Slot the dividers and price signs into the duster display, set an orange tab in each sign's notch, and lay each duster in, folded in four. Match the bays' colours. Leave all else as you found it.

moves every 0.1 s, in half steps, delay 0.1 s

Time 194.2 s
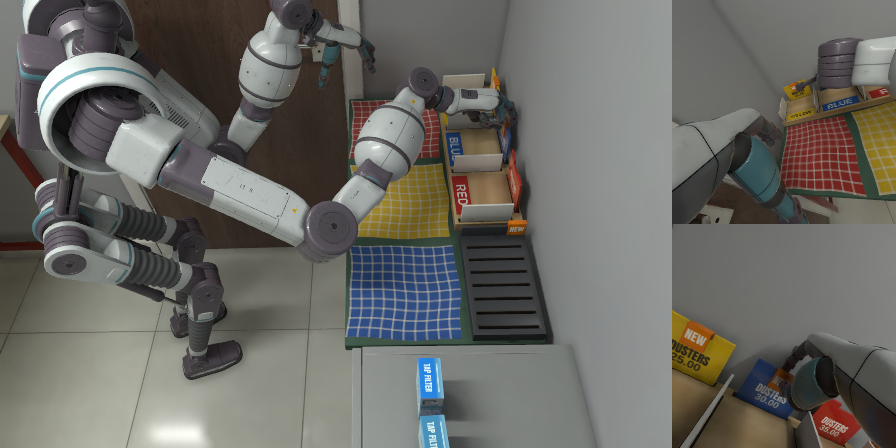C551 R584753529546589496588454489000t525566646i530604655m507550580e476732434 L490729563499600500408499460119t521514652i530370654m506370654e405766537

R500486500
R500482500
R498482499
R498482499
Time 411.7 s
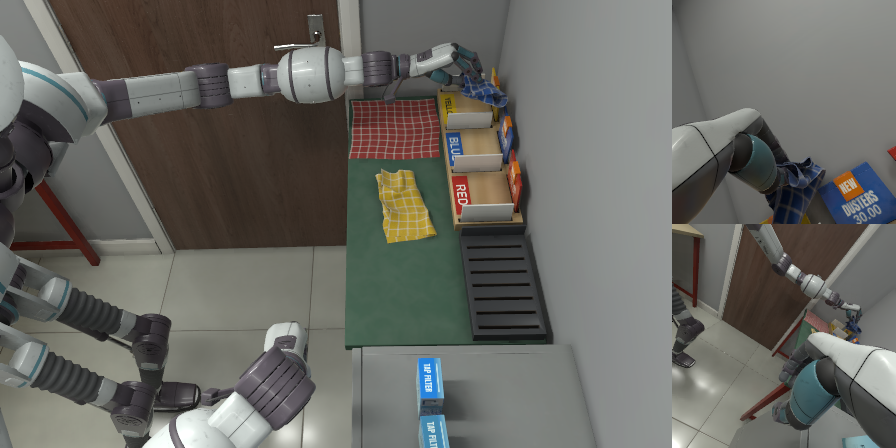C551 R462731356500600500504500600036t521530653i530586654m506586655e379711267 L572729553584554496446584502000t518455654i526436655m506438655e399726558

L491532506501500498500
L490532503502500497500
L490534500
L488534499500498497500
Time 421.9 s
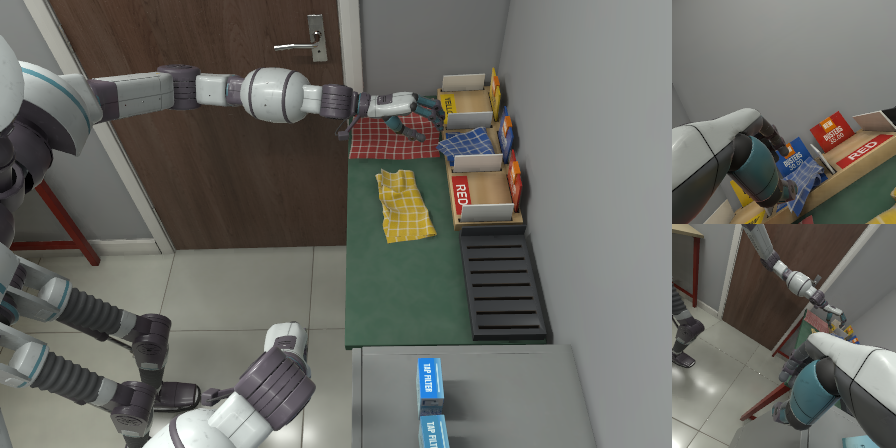C551 R462731356500600500504500600036t521530653i530586654m506586655e379711267 L541750531571570492430571509042t522473653i530410655m506411654e375732570

L485468494502500514500
L489480495501502508500
hold
L500502500500500503500
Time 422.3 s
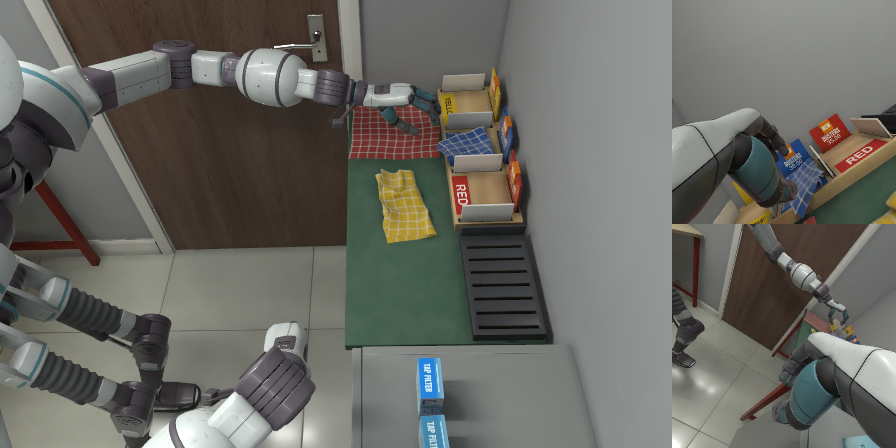C551 R462731356500600500504500600036t521530653i530586654m506586655e379710267 L538744530564576493424565510042t522473653i530410655m506411654e376719576

hold
hold
L499498492499500502500t500502500i500499500m500498500
L497496480499498504500t500505500i500495500m500495500
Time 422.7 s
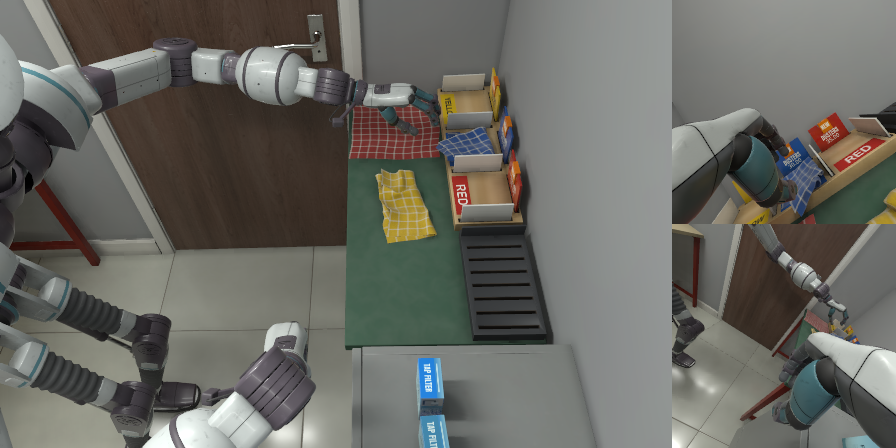C551 R462731356500600500504500600036t521530653i530586654m506586655e379710267 L538744530563577493424564510042t522473653i530410655m506411654e376719576

L493496468500498507500t500508500i500492500m500492500
L493498458500496510500t500510500i500490500m500490500
L491498447502494511500t500511500i500489500m500489500
L490498441502494514500t500512500i500489500m500489500
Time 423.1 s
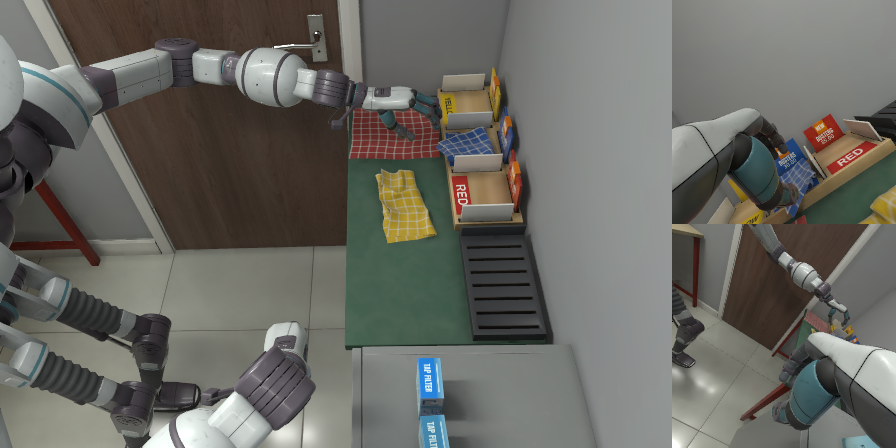C551 R462731357500600500504500600036t521530653i530586654m506586655e379710267 L536744524560580493420560508058t521481653i530403655m506403655e378719575

L490498439501494516500t500512500i500489500m500489500
L490500439501494516500t500510500i500490500m500490500
L488504440501496516500e534502480
L489504443500496517500
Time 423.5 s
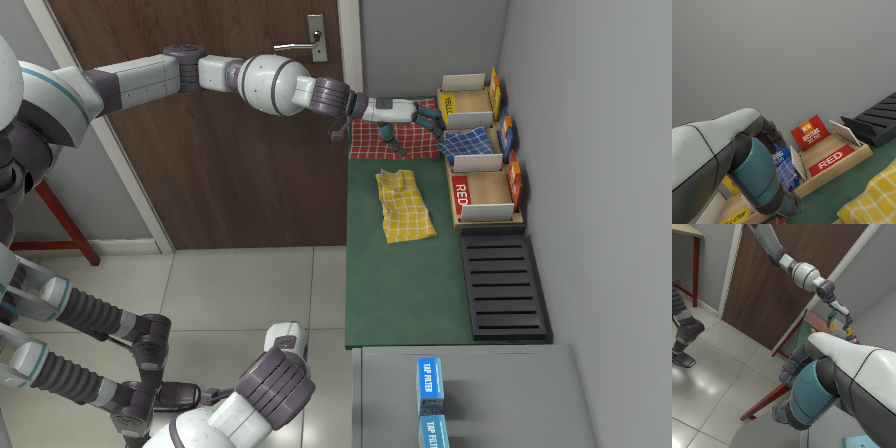C551 R462731356500600500504500600036t521530653i530586654m506586655e379710267 L534744511551586497414551505086t521495653i530389655m505389655e384722571

L488510445501496520500
L488518445502496521500
L488520445502498521500
L487522446501498523500
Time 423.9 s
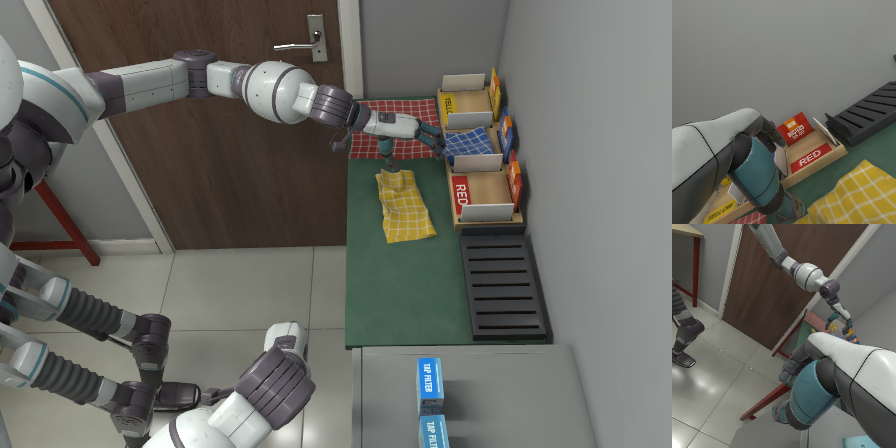C551 R462731357500600500504500600036t521530653i530586654m506586655e379710267 L531747499539592498408539502092t521498653i530386655m505386655e391723566

L485522448499498522500
L484524447501498523500e539504469
L485524448501496523500e540502467
L487524449501496523500
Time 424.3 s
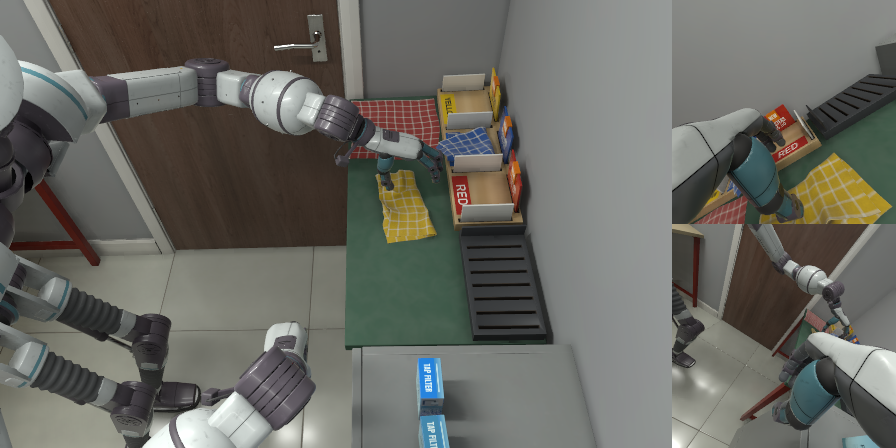C551 R462731357500600500504500600036t521530653i530586654m506586655e379710267 L527752487523597499403523501092t521498653i530386655m505386655e399724559

L488530455501498520500
L491536461501498520500
L494538471500498517500
L495534479501498513500
